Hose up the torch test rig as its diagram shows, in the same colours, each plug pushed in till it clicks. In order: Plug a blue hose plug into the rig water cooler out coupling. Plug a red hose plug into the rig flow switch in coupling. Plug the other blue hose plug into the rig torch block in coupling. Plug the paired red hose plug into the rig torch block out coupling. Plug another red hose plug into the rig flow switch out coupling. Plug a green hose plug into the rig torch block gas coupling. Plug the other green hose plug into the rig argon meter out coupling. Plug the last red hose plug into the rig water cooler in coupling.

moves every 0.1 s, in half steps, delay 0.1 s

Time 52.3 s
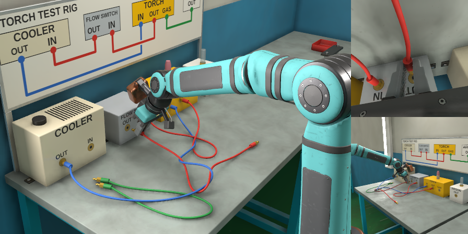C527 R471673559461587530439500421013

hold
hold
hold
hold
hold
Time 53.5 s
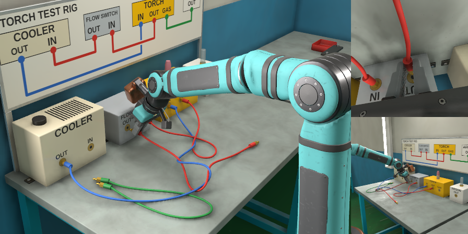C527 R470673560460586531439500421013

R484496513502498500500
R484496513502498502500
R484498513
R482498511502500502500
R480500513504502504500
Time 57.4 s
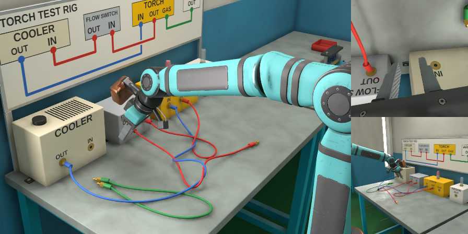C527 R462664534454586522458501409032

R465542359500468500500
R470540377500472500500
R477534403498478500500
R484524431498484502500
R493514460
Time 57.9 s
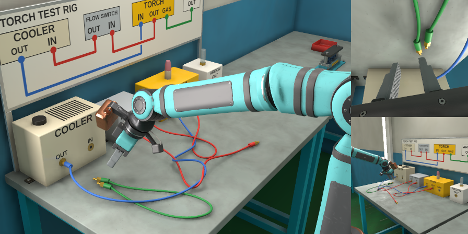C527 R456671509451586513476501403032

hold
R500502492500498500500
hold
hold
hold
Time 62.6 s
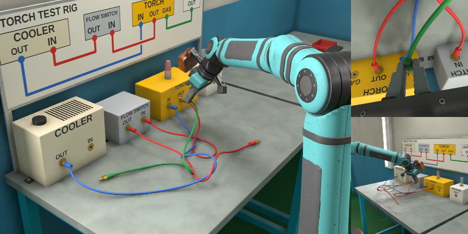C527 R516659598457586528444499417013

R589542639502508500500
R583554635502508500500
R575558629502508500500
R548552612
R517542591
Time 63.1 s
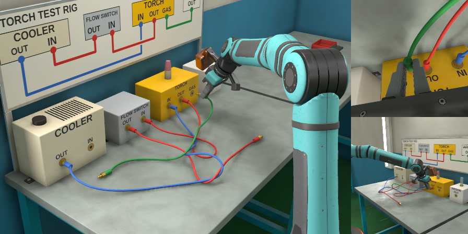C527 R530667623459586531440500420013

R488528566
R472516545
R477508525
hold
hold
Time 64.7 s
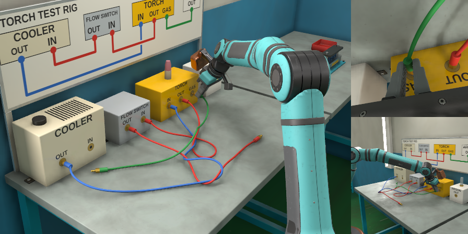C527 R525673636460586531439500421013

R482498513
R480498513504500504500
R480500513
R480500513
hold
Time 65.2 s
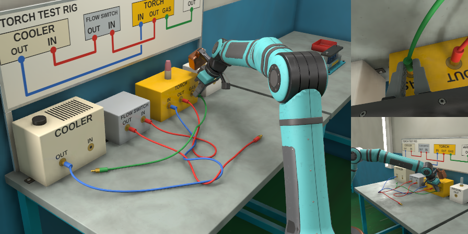C527 R523673638459586531439500421013

hold
R492498504502502502500
R496498500
R500496496502500500500
R504496494500500500500
R504494492
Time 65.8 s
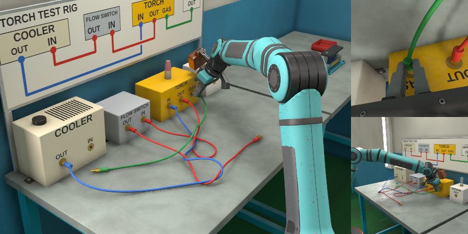C527 R523673638460586531439500421013

hold
hold
hold
R502494496500500500500
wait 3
R504496496500500500519
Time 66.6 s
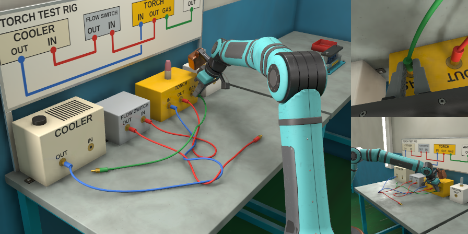C527 R523673638460586531438500421013

hold
hold
R500496498
R502490496
R510470490
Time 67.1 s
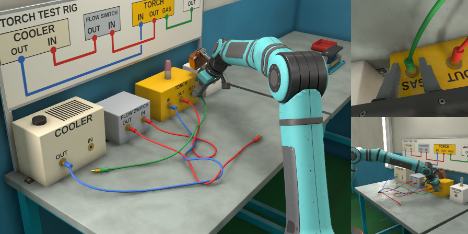C527 R523673638460586531438500421032

R511448472500498500500
R498432446500492502500
R475432415502484502500
R444446386504476504500
R421462367506472506500
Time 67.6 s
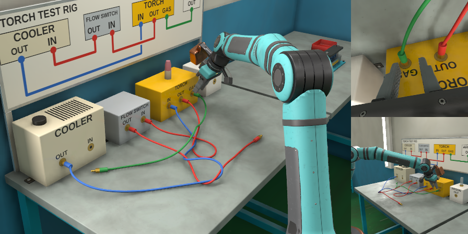C527 R522663630458586529442500418032

R407476357506470508500
R403482352504468510500
R401486350504468510500
R401490348502466510500
R401494348502466510500
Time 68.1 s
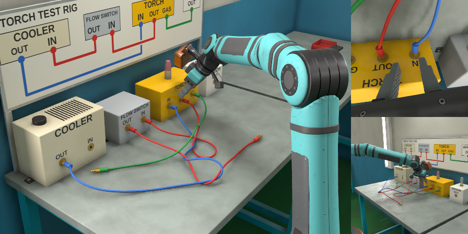C527 R504659602448583523460500408032

R401498348502466510500
R399504348502466510500
R401510348502466510500
R401516348502466512500
R403520348500466512500
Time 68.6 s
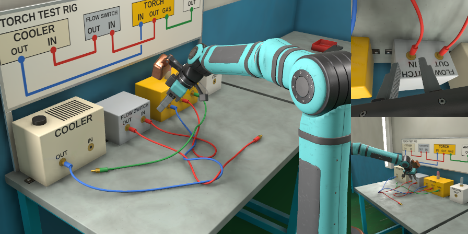C527 R485660573440579512481500402032

R403526348500468512500
R403530350500468510500
R403534350500468510500
R405534353498468510500
R411532359498470510500
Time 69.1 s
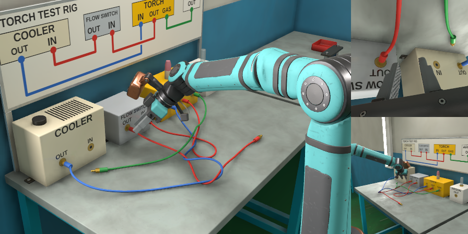C527 R468665547434575500501500400032

R422528375498472510500
R438522400498478508500
R457516428498484506500
R473508459
R489504480
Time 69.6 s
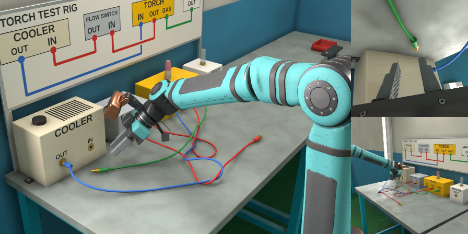C527 R454671525431571488518500402032

hold
hold
hold
R494514496500498500500
R486530492
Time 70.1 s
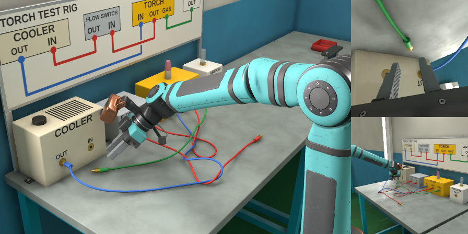C527 R452672522431571486520499402032

R478550489502498500500
R474558489502498500500
R474556489
R476546491
R484530493
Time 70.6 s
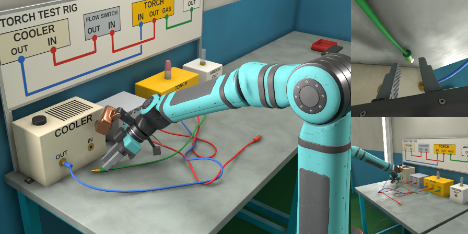C527 R447682520431571485521500402032

R494514496
hold
R502500498500500500468
hold
hold
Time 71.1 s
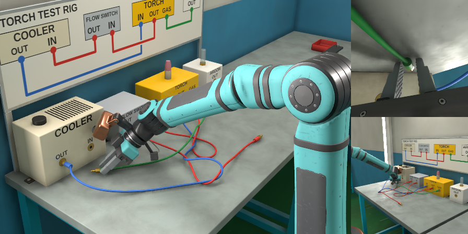C527 R446684520431571485521500402014

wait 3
R508476500
R518452505
R537422519500502500500
R557408540500506500500
R577416575500512500500
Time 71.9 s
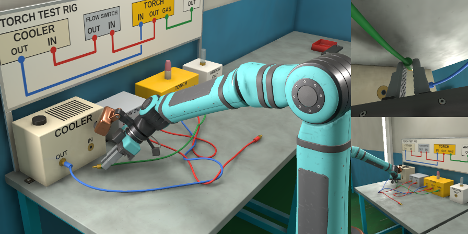C527 R448679521431571485521500402013

R592432603500518500500
R604448626500524500500
R607456634502526500500
R611460638502526500500
R611462638502526500500
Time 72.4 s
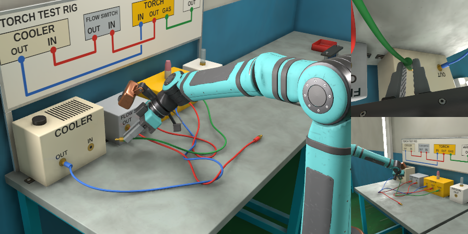C527 R465666541429571493509499400013

R611464640500526500500
R611468642500526500500
R613472642500526498500
R613478642502526498500
R615482642502526498500
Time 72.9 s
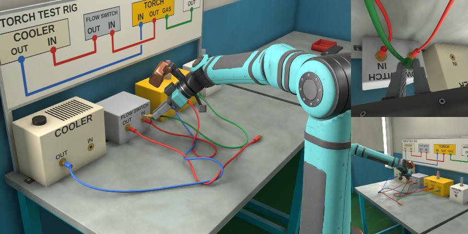C527 R488659571429571506491499400013

R615488642502526500500
R615494644502526500500
R615500644500526500500
R615506644500526500500
R615512642500526500500
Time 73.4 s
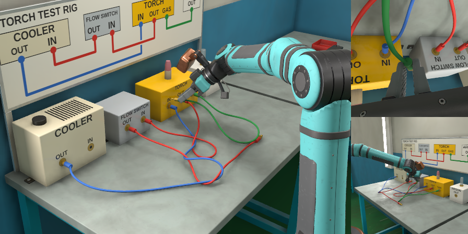C527 R508658596431571517476500403013

R615516642502526500500
R615522642502528500500
R613526642502528498500
R613530642502528498500
R613532640502526498500
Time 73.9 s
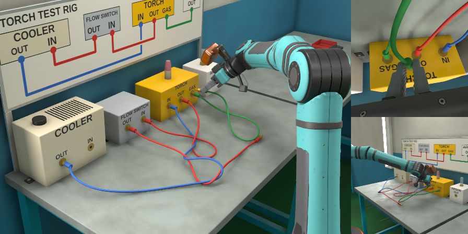C527 R532662627436571530458499409013

R613534640500526500500
R611534638500526500500
R601534634502524500500
R572530619502520500500
R534526599502514500500
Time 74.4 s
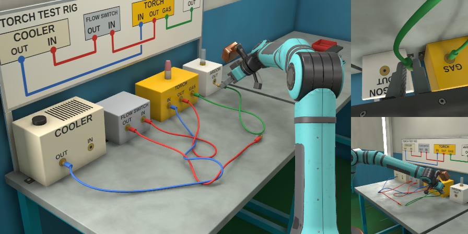C527 R551668651441571539444499417013

R499520574
R478514551
R477506529
hold
hold
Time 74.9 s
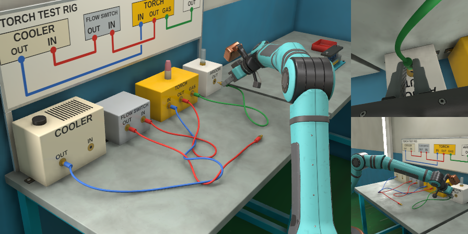C527 R553673666444571543440500420013

hold
hold
R496498504500502500500
R490496508498502498500
R486496511
R484496511
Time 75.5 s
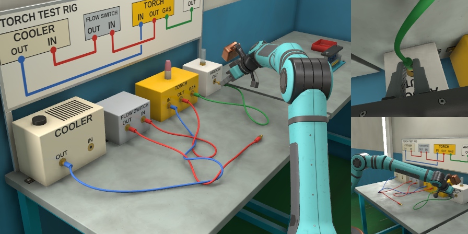C527 R551672668445571543439500421013

R484498511500500500500
R482498511502500502500
R482498513
R477498515504500504500
R477498517
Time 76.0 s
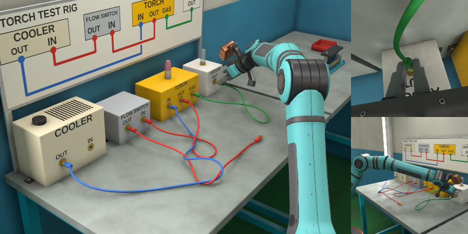C527 R549673670445572543439500421013

R477498517
R477498517
hold
hold
hold
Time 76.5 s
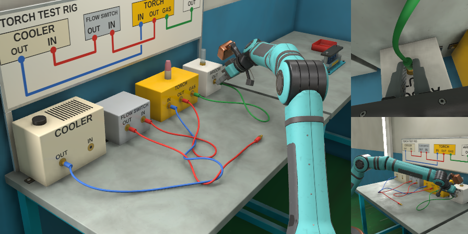C527 R548673671445572542439499421013

R490498506
R494498502504500502500
R500496498502500500500
R504496494
R504496494500500500500
R502496494
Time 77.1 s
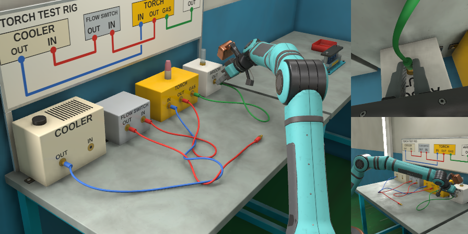C527 R548673671445572543439500421013

hold
hold
R502496498500500500500 B500500500
hold
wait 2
R502496498500500500519
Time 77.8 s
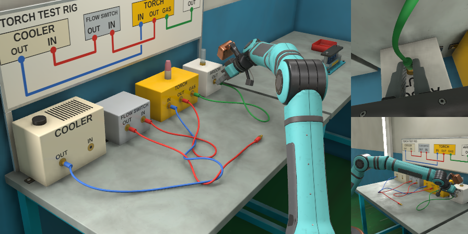C527 R548673671446572543438500421013

hold
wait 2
R502494496
R508482490
R519462479
R530444453500508502500
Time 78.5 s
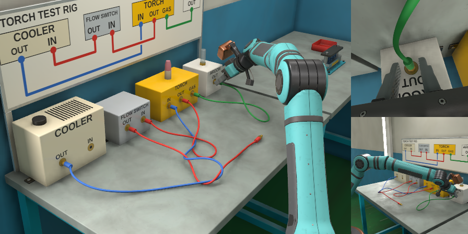C527 R548672671446572543438500421032

R537434425502520502500
R536442393502538502500
R531454369504554502500
R527468351504566502500
R528478341504572502500
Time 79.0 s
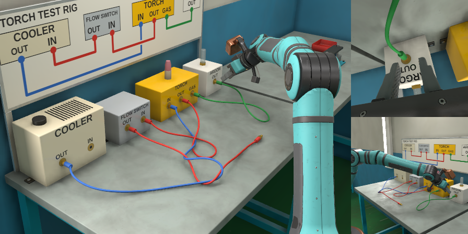C527 R554662657452571551427500432032

R528484345504570502500
R525490357504564502500
R523494369504558500500
R520500381504552500500
R520502389504548500500
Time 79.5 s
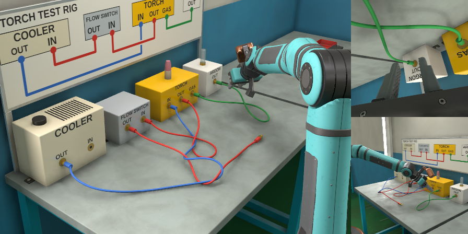C527 R559660628479569569404500471032

R520506395504546500500
R518510397502544500500
R518514395502546500500
R520516393502546500500
R522520385504552500500
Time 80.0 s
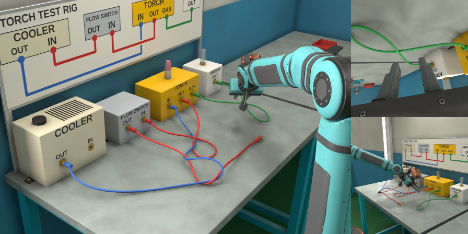C527 R562662607501568574400500502032

R527526369504558498500
R527532357504562498500
R527534351504564498500
R525532361504560498500
R520526387504550498500
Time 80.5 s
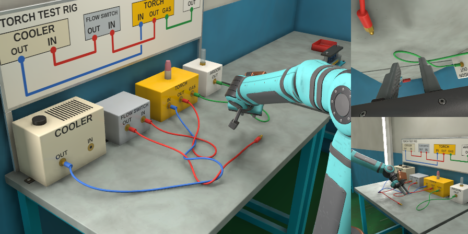C527 R567668580531566569409499542032

R515520418502536498500
R510512452
hold
R504500490
hold
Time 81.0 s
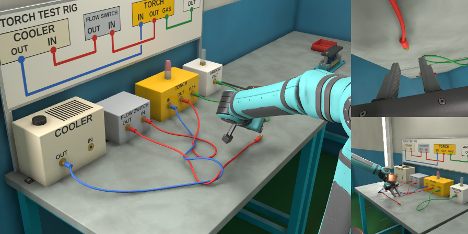C527 R570672567544564563419499558032

hold
hold
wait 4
R510512502
R516530509
R521548517
